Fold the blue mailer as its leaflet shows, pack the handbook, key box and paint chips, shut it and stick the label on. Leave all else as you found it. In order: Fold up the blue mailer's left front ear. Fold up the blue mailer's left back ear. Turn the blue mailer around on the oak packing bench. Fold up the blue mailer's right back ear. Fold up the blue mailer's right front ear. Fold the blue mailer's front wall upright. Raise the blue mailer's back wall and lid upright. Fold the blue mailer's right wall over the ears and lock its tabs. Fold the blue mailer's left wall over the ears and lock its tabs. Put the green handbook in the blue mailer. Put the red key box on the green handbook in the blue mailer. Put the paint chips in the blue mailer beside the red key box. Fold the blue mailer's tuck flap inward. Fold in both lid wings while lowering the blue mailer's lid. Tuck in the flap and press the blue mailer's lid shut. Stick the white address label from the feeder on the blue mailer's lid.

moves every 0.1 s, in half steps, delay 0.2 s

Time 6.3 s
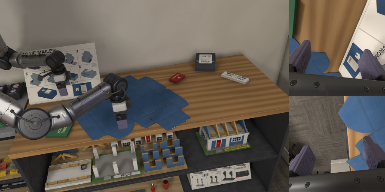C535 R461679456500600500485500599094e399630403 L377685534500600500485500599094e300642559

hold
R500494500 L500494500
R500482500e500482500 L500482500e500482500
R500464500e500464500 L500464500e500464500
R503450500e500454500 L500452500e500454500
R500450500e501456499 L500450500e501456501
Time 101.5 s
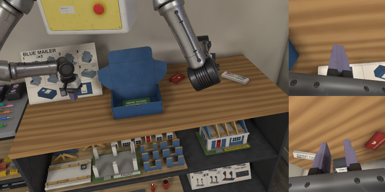C535 R558676535504599515402501520032e545623447 L399679503500600500402500518000e332606464

R480518546493418498533
R479520547494418497500e535492566
R477522546494416497500e523496569
R476522547494416497500
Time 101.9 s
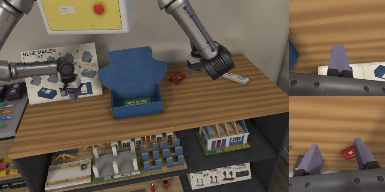C535 R553681546497600509412501453073e560619463 L399679503500600500402500518000e332606464

R476522547496418496500
R475522549496418496500
R470524547497418497500
R466526549500418497500
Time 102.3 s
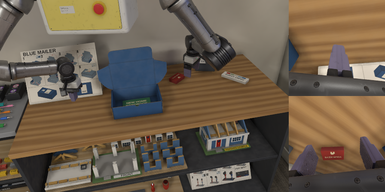C535 R548686556496600502454500411084e563618478 L399679503500600500402500518000e332606464

R462528547500418497500
R462528547500416497500
R463528548500416497500
R463528546501422499500
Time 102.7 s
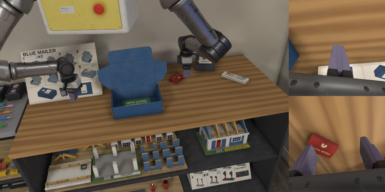C535 R542691564498600500506500400084e562618489 L399679503500600500402500518000e332606464

R465526541501428499500
R472520532501444499500
R482512522501464499500
R493506510501482499500
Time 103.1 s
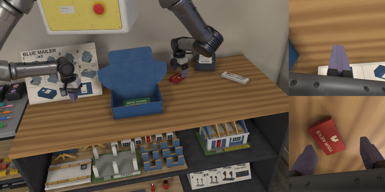C535 R534697574499600499559500419084e557618503 L398679503500600500402500518000e332606464

hold
hold
R500516500
R500532500500500500500
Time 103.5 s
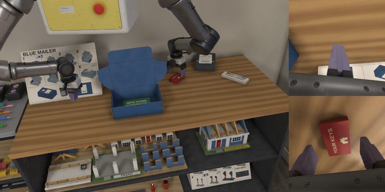C535 R532698577501600500573500431084e555618507 L399679503500600500402500518000e332606464

R500540500500498500500
R501536501
R501528501500498500500
R501518501
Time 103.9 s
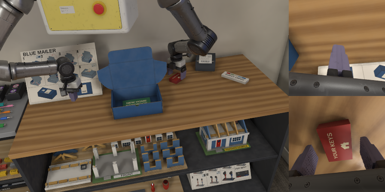C535 R532705577500600500573500432084e551620509 L398679503500600500402500518000e332606464

R500510500
hold
hold
hold
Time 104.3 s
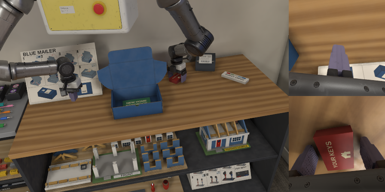C535 R532708577500600500573500432084e550620509 L399679503500600500402500518000e332606464

R501500499500500500497
hold
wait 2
R500500500500500500497
hold
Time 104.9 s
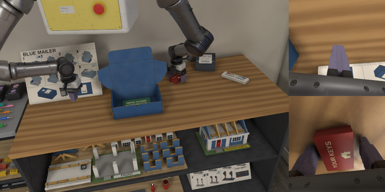C535 R532708577500600500573500432081e550620509 L399679503500600500402500518000e332606464

R500500500500500500497
hold
R500500500500500500497
hold
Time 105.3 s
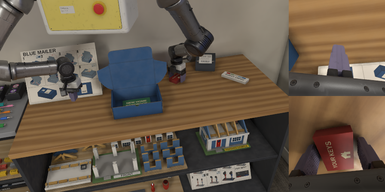C535 R532708577500600500573500432074e550620509 L398679503500600500402500518000e332606464

R500500500500500500497
hold
R499500501500500500497
hold
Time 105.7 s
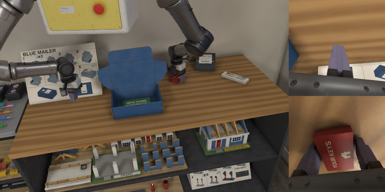C535 R532708577500600500573500432068e550620509 L398679503500600500402500518000e332606464

R500498500500500500497
hold
R501500499500500500497
hold
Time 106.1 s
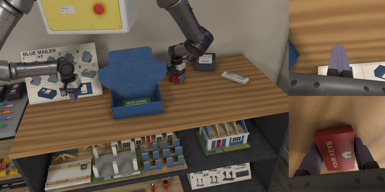C535 R532708577500600500573500432062e550620509 L398679503500600500402500518000e332606464

R500500500500500500497
hold
R499500501500500500497
hold
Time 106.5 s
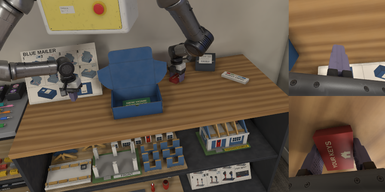C535 R532708577500600500573500432056e550620509 L398679503500600500402500518000e332606464

R500500500500500500497
hold
R501494499
R505466490500502500500
R511438479500506500500e544490459
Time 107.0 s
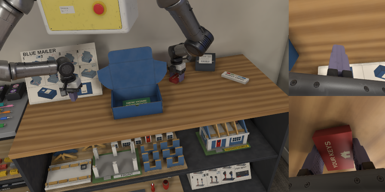C535 R532708577500600500573500432054e550620509 L398679503500600500402500518000e332606464

R520428457500512500500
R520436434500518500500
R524446414499524501500
R525456402499528501500
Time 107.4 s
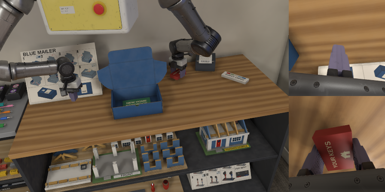C535 R535696571500600500569500428054e561617498 L398679503500600500402500518000e331606464

R521462397500530500500
R511466398500530500500
R490474402500530500500
R472482403499528501500e511484424
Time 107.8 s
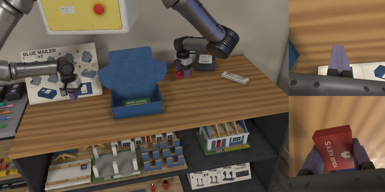C535 R539686550500600500553500415054e572610479 L399679503500600500402500518000e331606464

R455488402499528501500
R445490409500526500500
R433494423500524500500
R421496440500520500500
